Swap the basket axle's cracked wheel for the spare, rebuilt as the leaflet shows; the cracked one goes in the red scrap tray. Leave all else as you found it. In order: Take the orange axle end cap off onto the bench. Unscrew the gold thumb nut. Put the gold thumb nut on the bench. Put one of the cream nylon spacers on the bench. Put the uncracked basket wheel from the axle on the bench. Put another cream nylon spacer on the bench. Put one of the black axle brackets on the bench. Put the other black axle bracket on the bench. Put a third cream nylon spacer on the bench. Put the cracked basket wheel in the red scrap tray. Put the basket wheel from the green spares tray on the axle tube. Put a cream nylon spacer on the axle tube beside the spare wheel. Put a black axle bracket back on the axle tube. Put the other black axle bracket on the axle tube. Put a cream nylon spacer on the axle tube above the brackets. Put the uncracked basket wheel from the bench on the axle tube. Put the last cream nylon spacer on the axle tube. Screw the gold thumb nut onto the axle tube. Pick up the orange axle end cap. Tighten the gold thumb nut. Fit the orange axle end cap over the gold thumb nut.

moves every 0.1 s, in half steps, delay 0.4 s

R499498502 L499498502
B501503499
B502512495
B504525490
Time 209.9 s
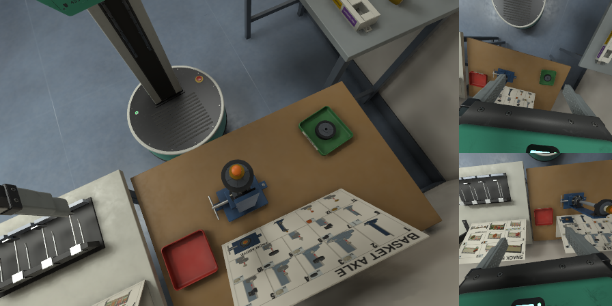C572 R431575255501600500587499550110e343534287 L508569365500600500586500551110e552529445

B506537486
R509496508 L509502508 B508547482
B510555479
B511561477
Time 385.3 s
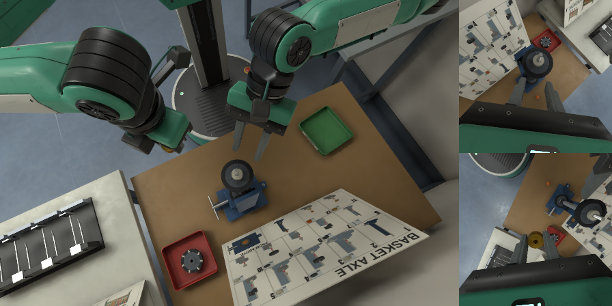C572 R469609292500600501592500461028e383573312 L502623297476583450410500543036e594596372

R510502497 L475610504500504500500
L475610506e484558503
L475610504500504500500
L478608503
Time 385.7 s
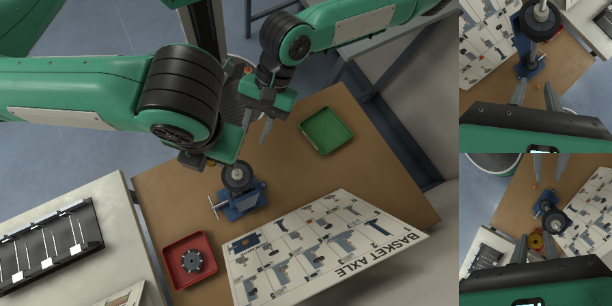C572 R486610285500600500594500466028e397572309 L502642305475584452411500546033e595608376

L478610503500502500500
L480608503497502501500
L483608505497502501500e477556511
L490590503500502500500
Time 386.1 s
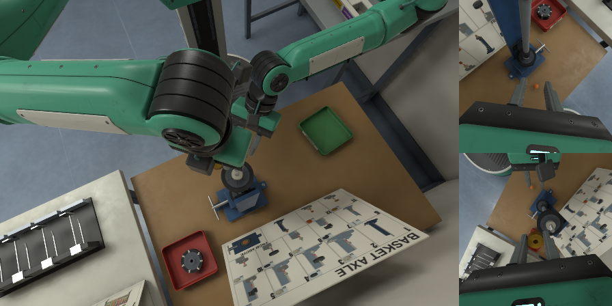C572 R486610285500600500594500466028e397573309 L497666306474584453412500548033e591621377

L497568503
L501536503
hold
hold
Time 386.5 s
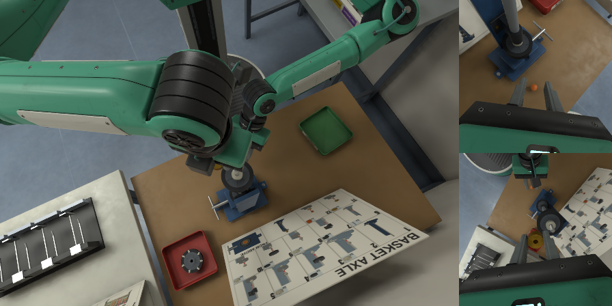C572 R486611285500600500594500466028e397573309 L493687306473584452413500549033e587631378

hold
hold
R516500497 L500514500
R533502491 L498532499
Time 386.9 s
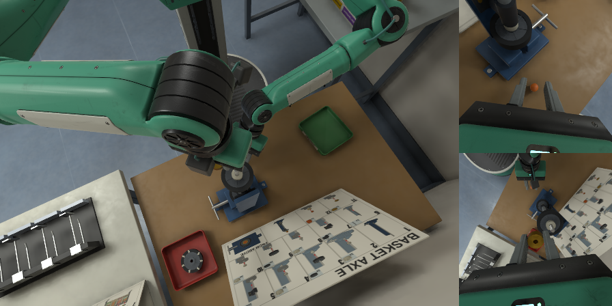C572 R486611285500600500594500466028e397573309 L493697306473584453413500550033e585635379

R543504488 L499540502
R540502489 L499534502
R525504496 L499522504
R508506501 L499506502498500499475
R499508504500500500500
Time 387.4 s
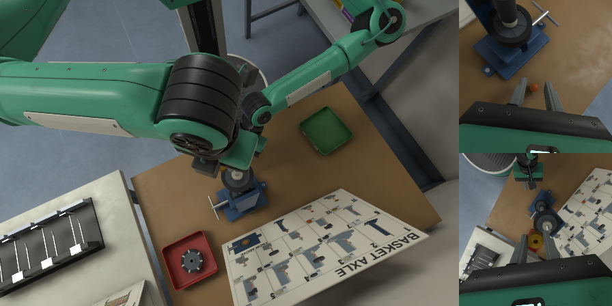C572 R491611284500600500594500466028e403573309 L493701306473584453413500550033e584638380

R497508503
R499508502
R501508503
R501504503
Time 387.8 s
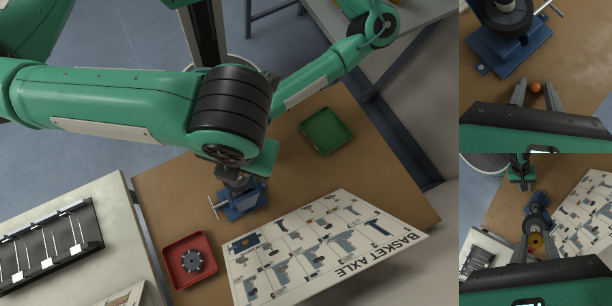C572 R495613282500600500594500466028e406573308 L493705306473584453413500550030e583640381

hold
hold
R499510504 L499474502
R499520504 L501448503e510472489
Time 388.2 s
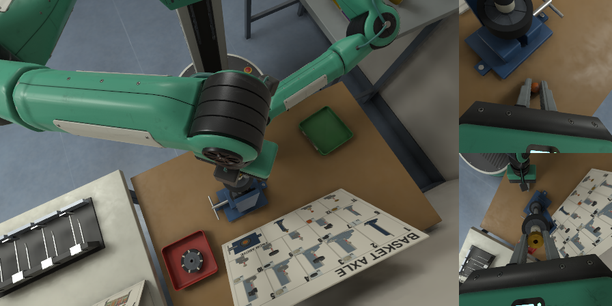C572 R495615282500600500594500466028e406575308 L493705306473584453413500550017e583640381

R501520503 L506420502e518456485
R501512503500506500500 L513406505e527450490
R501506503500544500500 L524398509e535448498
R501502503500584500500 L536400511500498500500e539446503
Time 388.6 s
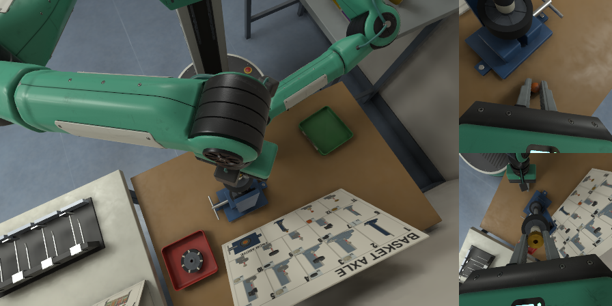C572 R495617282500600500594500466028e406576308 L493702306473584452413500550017e585637380

R501502503498604499500 L543400511500496500500e542446509
R501502503498608499500 L543402511e540446512
R501502503498610499500 L543402511500498500500e540444514
R501502503498608499500 L545404512
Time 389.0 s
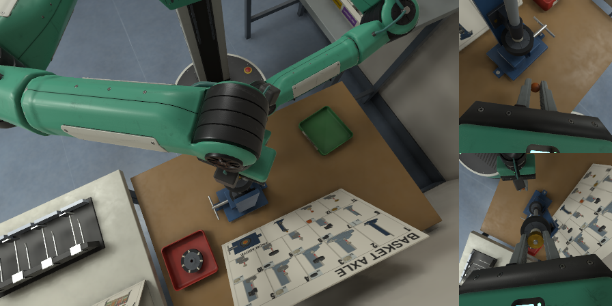C572 R495619282500600500585500447028e406576308 L496682307473584452413500549017e592626380

R501502503498608499500 L545404512502496501500
R499502502498608499500e506490500 L545402512
R499502502497610501500 L545402512500498500500
R499502502497610501500 L545404512500498500500
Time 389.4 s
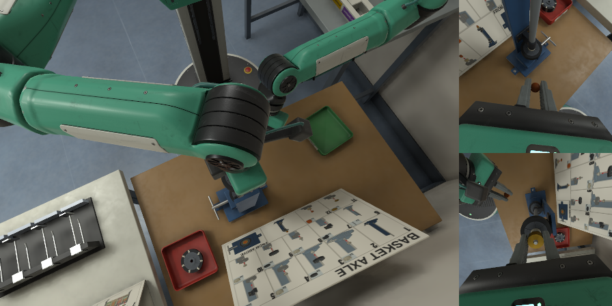C572 R495619282500600500532500405028e406575308 L505664309474583451412500547017e598617382

R499502504497610501500 L545404510500496500500
R499502504497610501500 L543402511e522444521
R499502504497608501500 L542402513501498498500
R499502504497608501500e504488501 L542406513501498498500
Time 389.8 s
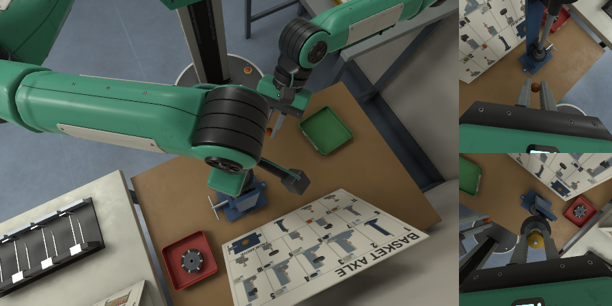C572 R495619282500600500446500416028e405573308 L515641311475584451411500545017e607603388

R499502504497608501500 L535422508500496500500
R498502506499608502500 L525442507
R500502506500608500500 L513470505
R500502506500610500500 L506486502
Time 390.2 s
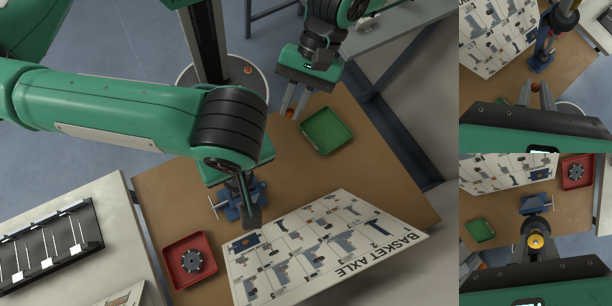C572 R495619281500600500402500479028e405571309 L525620314476584451410500544017e612592393

R500502506500610500500
R500502506500608500500
R502502507499608502500e509484503
R502502507497602501500
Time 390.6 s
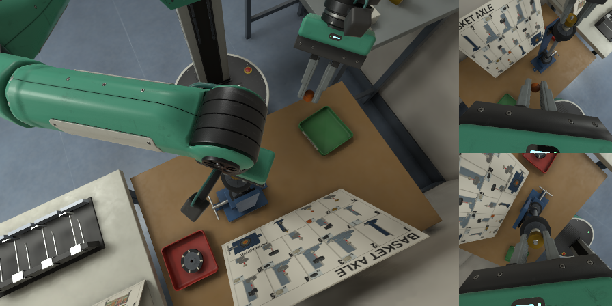C572 R494619281500600500417500555028e405569309 L529610315477584451409500542017e613588395

R502502505498564499500
R502502505500524500500
hold
hold
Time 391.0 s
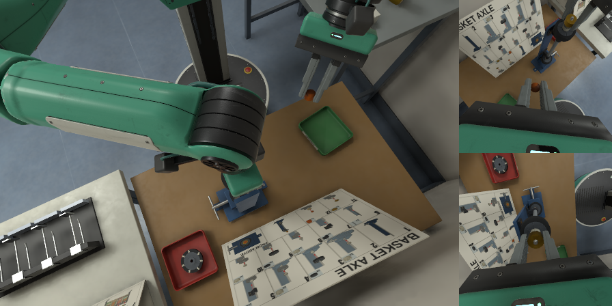C572 R494619282500600500481500598028e405566310 L530610314477584450409500542017e613588395

R499498502
hold
hold
hold
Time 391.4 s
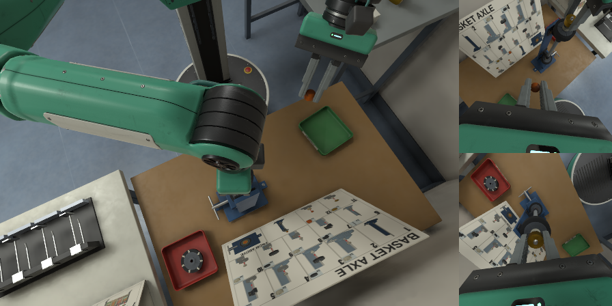C572 R494619282500600500500500600028e405565310 L530610314477584450409500542017e613588395

R499498502
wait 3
R499498502500500500510
R499498502500500500509
hold
R499500504500472500500
R501500504500428500500
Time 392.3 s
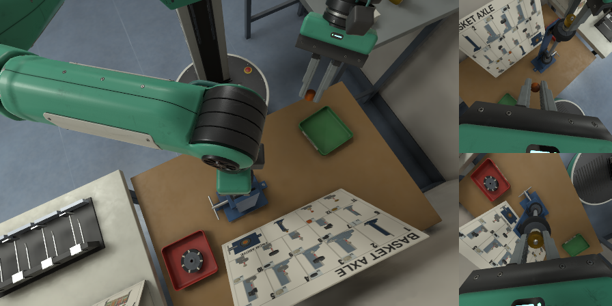C572 R494619282500600500500500600036e405565310 L530610315477584450409500542017e613588395

R501500504500398500500
R499500504502390501500
R499500502502390501500
R499498502500388500500
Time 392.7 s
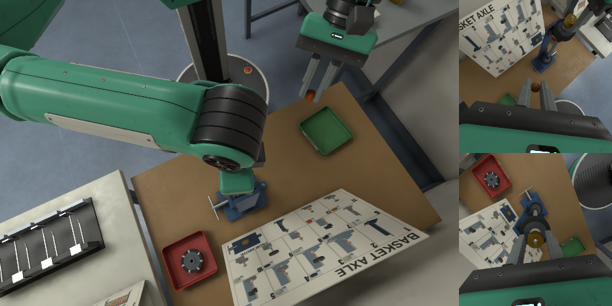C572 R494619282500600500485500599037e405566310 L530610315477584450409500542017e613588395

R499498502500388500500
R497498501502388501500
R497498501503388499500
R499498502501388498500
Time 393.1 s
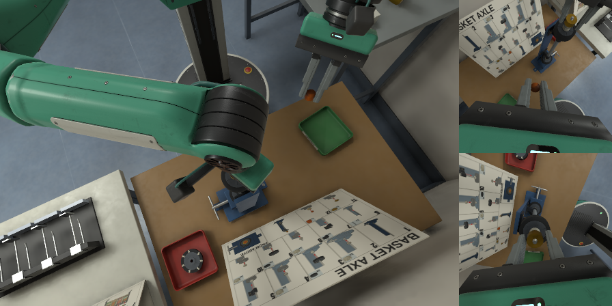C572 R495620282500600500413500549037e405569309 L530610314477584450409500542017e613588395

R499498502500390500500
R499498504500390500500
R499498502502388501500e504504499
R497498501502388501500
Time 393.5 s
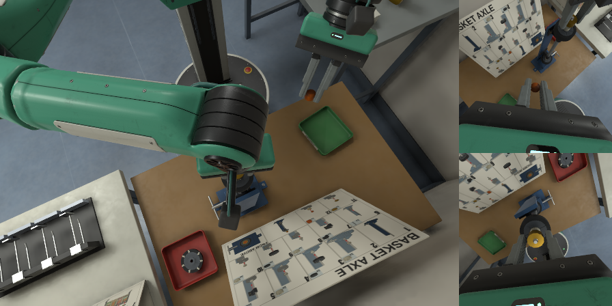C572 R495619282500600500405500469037e405572309 L530610314477584450409500542017e613588395

R499496502500388500500
R499498502501388498500
R499498502503388499500
R497498501502390501500
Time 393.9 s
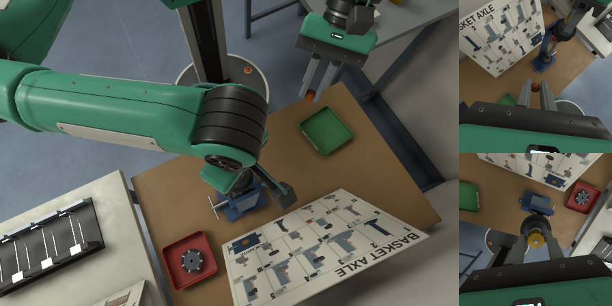C572 R495619282500600500449500414037e405573308 L530610314477584450409500542017e613588395

R499498502500390500500
R499498502500388500500
R499498502500388500500
R499498504502388501500
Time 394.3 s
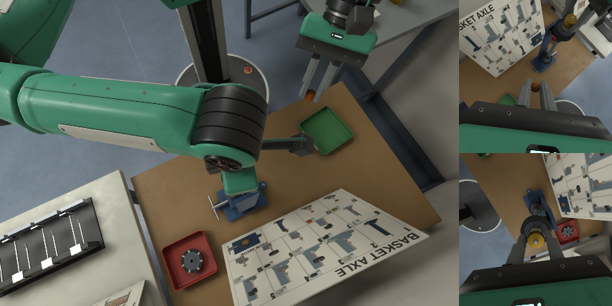C572 R495619282500600500538500407037e405575308 L530610314477584450409500542017e613588395

R499498504502388501500
R499498502502390501500
R499498502502388501500
R499498502500388500500
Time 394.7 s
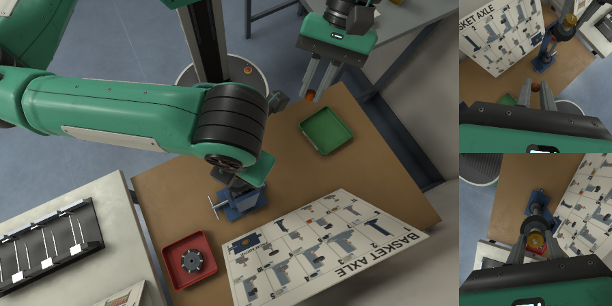C572 R495619282500600500594500465037e405577308 L530610315477584450409500542017e613588395

R497498501500388500500
R497498501502390501500e502500501
R499498502502418501500
R499496502500462500500
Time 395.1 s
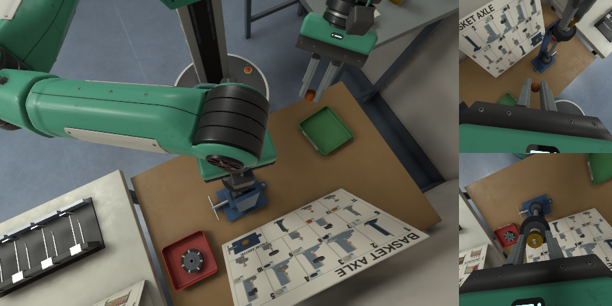C572 R495619282500600500589500545037e406579308 L530610314477584450409500542017e613588395

hold
R497498501500500500481
hold
hold
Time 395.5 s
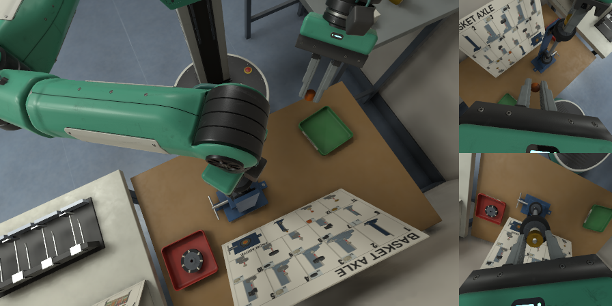C572 R495619282500600500551500586037e406578308 L530610315477584450409500542017e613588395

hold
hold
R501498504500528500500
R501498504498572499500
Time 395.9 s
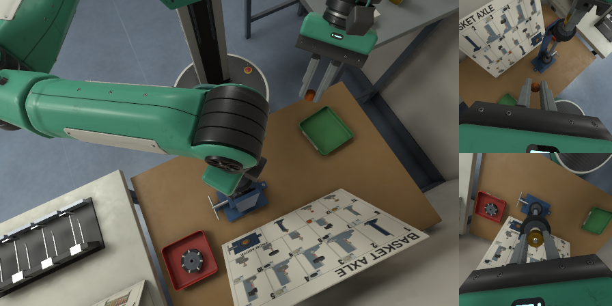C572 R495619282500600500550500586028e406578308 L530610314477584450409500542017e613588395

R501500504498602499500
R501500504498612499500 L499498504
R501500504498614499500
R501500504498614499500
R501500504497612501500e504490501
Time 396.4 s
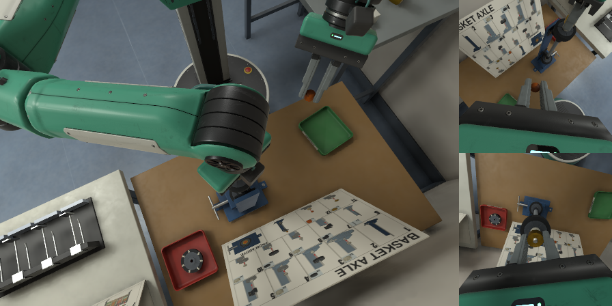C572 R495619282500600500582500557028e406578308 L530610314477584450409500542017e613588395

R501500504497612501500
R501500504498614499500
R501500504498614499500
R501500504498612499500
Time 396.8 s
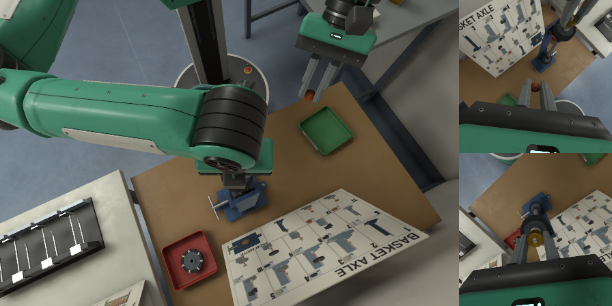C572 R495619282500600500597500477028e405577308 L529610315477584450409500542017e613588395

R501500504498612499500
R501500504498612499500
R501500503498614499500e504490501
R501500503497614501500
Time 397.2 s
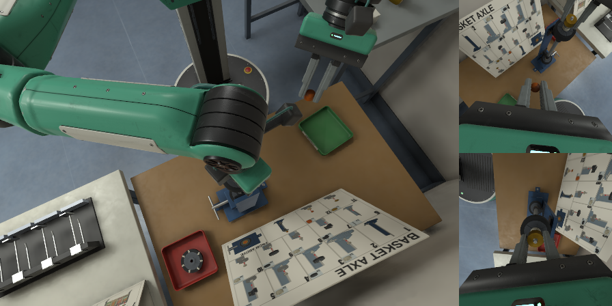C572 R494619282500600500549500413028e405576308 L530610315477584450409500542017e613588395

R501500503497612501500
R501498503497612501500
R501498503497614501500
R501498503497614501500
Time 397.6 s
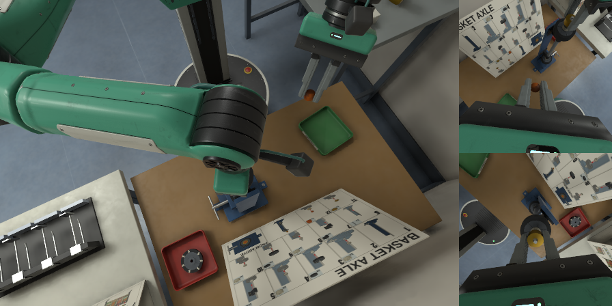C572 R494619282500600501469501405028e405574308 L529610315477584450409500542017e613588395

R501498503497614501500e506486502
R501498503497612501500
R501498503497612501500
R501498503497612501500
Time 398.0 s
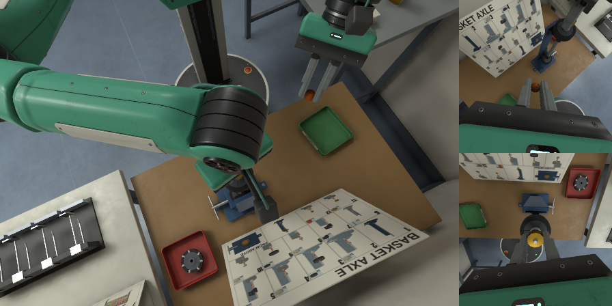C572 R494619282500600501409501458028e405572308 L529610315477584450409500542017e613588395

R501498503497614501500
R501498503497614501500
R501498503499612502500
R501498503499612502500e509484503
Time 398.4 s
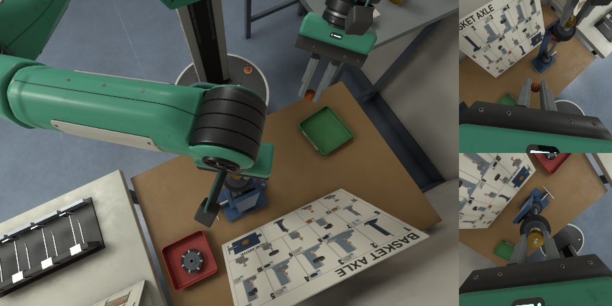C572 R495619282501600501408500539028e405570309 L529610315477584450409500542017e613588395

R501498503497612501500
R501498504497584501500
R501498504500540500500
hold
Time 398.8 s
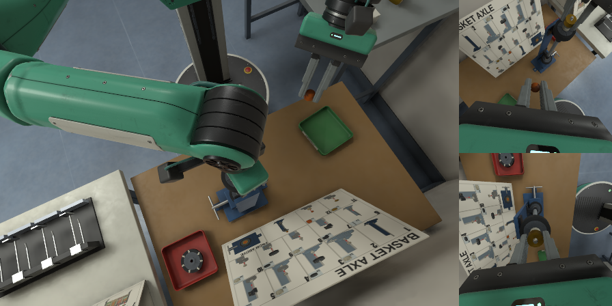C572 R495619282500600500457500590028e405568309 L530610315477584450409500542017e613588395

hold
R501498504500498500510
R501498504500498500509
hold
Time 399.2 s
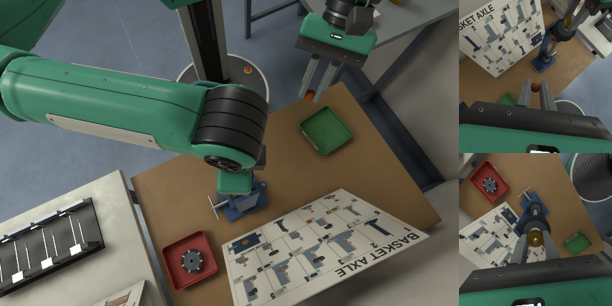C572 R495619282500600500504500600028e405565310 L530610314477584450409500542017e613588395

hold
R498498499500490500500
R497498501500450500500
R499498502500410500500
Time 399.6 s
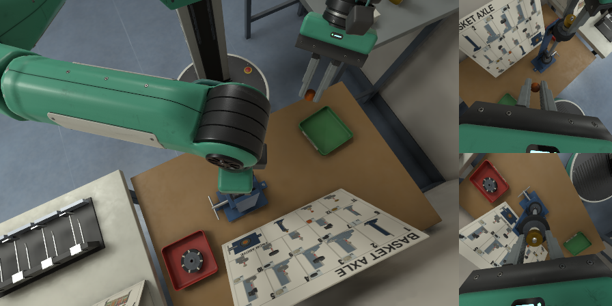C572 R495619282500600500504500600037e405565310 L530610315477584450409500542017e613588395

R497500501500392500500
R497500501502390501500
R497500503502388501500
R499498502501388498500
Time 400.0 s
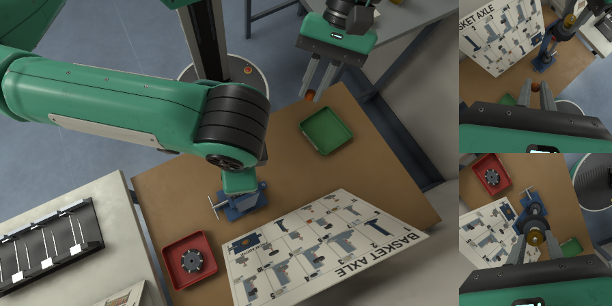C572 R495619282500600500469500595037e405567310 L530610315477584450409500542017e613588395

R499498502501388498500
R499498504502388501500
R499498502500388500500
R499498502500390500500e503508499
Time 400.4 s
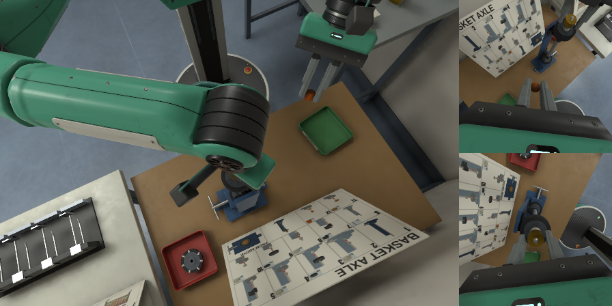C572 R495619282500600500410500543037e405570309 L530610315477584450409500542017e613588395

R497498501500388500500
R499498504502388501500
R499500504502388501500
R499498502500388500500
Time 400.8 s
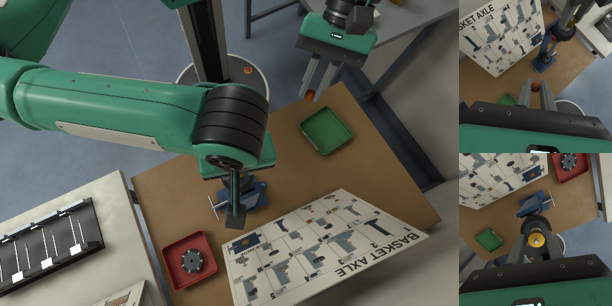C572 R495619282500600500407500463037e405572308 L530610315477584450409500542017e613588395

R497498501501390498500
R497498501502390501500
R497500501502388501500
R499498502502388501500
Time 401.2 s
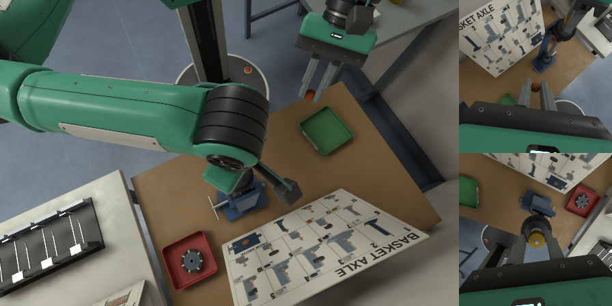C572 R495619282500600500465500406037e405574308 L530610315477584450409500542017e613588395

R499498502500388500500e504502499
R499498502500390500500
R499498504503390499500
R499498502503388499500
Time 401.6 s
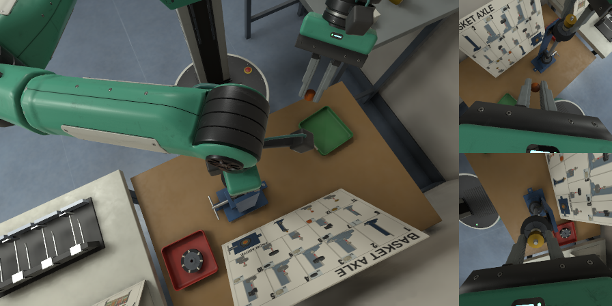C572 R495619282500600500544500410037e405576308 L530610315477584450409500542017e613588395

R497498501502388501500
R497498501500388500500
R499498504500388500500
R499498504502390501500
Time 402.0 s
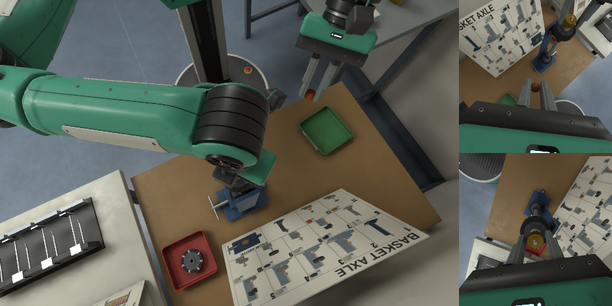C572 R495619282500600500596500471037e405577308 L530610315477584450409500542017e613588395

R499498502502388501500
R499498502500398500500
R497498501500440500500
R497498501500480500500
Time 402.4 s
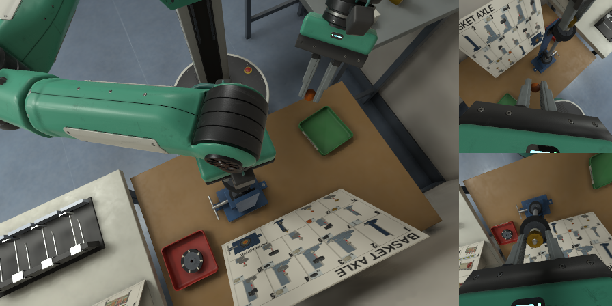C572 R495619282500600500591500542037e405578308 L530610315477584450409500542017e613588395

hold
R499498502500500500481
hold
hold
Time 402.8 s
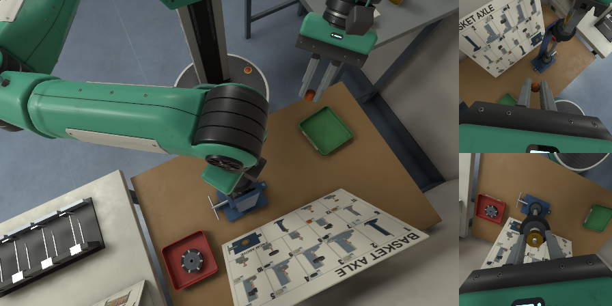C572 R495619282500600500554500584037e406579307 L530610315477584450409500542017e613588395

hold
R499498504500510500500
R499498504498550499500
R499498504498590499500e502492501
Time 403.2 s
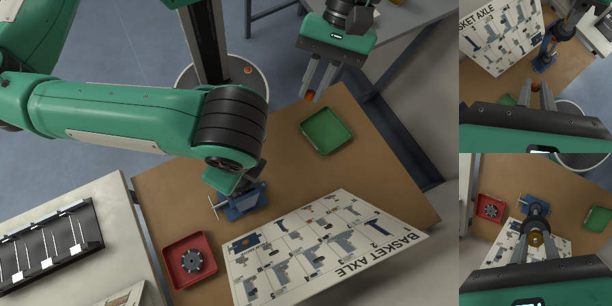C572 R495619282500600500553500585028e406579307 L530610315477584450409500542017e613588395

R499498504498608499500
R501500504498612499500
R501500504497614501500
R501500504497612501500
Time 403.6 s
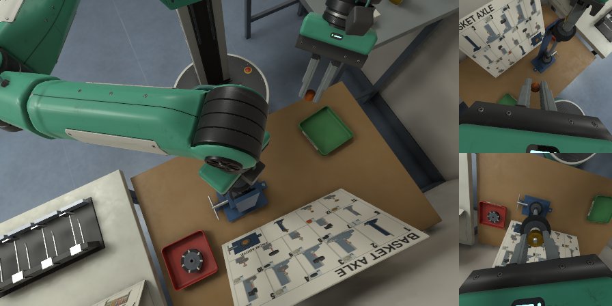C572 R495619282500600500572500569028e406579307 L530610314477584450409500542017e613588395

R501500504498612499500
R501500504500612500500
R501500504500612500500e504488501
R501500504498612499500
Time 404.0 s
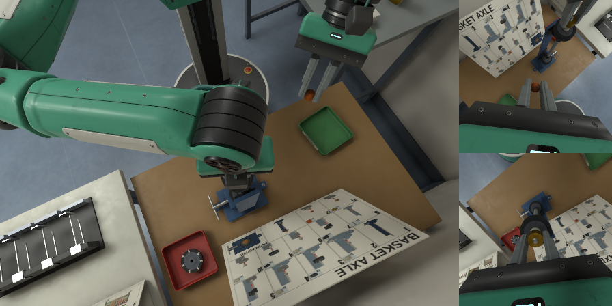C572 R495619282500600500599500485028e405577308 L529610315477584450409500542017e613588395

R502500505497612501500
R502500505497612501500
R502500505498612499500
R503500503498612499500
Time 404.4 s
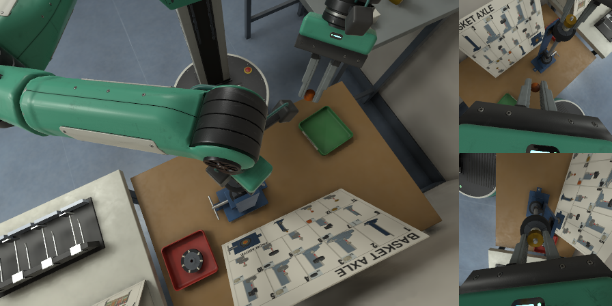C572 R494619282500600500557500418028e405575308 L529610315477584450409500542017e613588395

R503500503498612499500
R503500503498614499500
R501500503496614501500
R501500503496612501500e504490501
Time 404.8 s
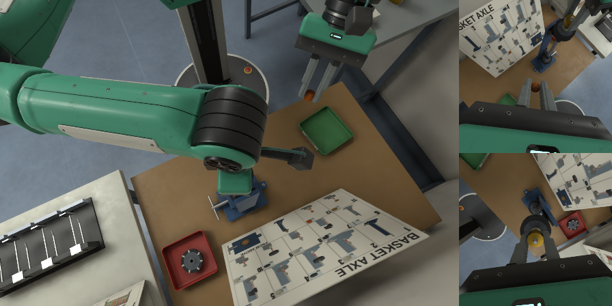C572 R494619282500600501479501402028e405574308 L529610315477584450409500542017e613588395

R501498503497612501500
R501498503497612501500
R501498503497614501500
R501498503497612501500e506488502
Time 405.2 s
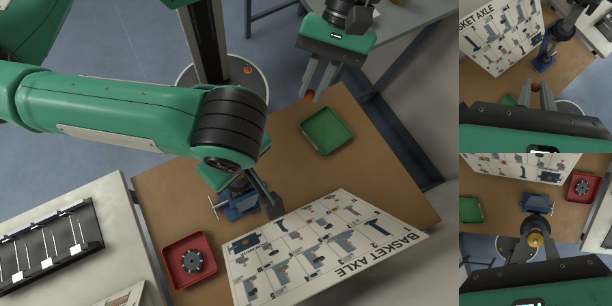C572 R494620282500600501414500449028e405573308 L530610315477584450409500542017e613588395

R501498503497612501500
R501498503497612501500
R501498503497612501500
R501498503497612501500
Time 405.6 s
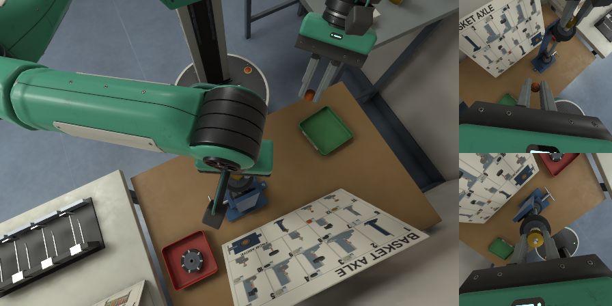C572 R495620282501600501404500528028e405571309 L530610315477584450409500542017e613588395

R501498503498612499500e508484503
R501498503498600499500
R501498504500560500500
R501498504500522500500
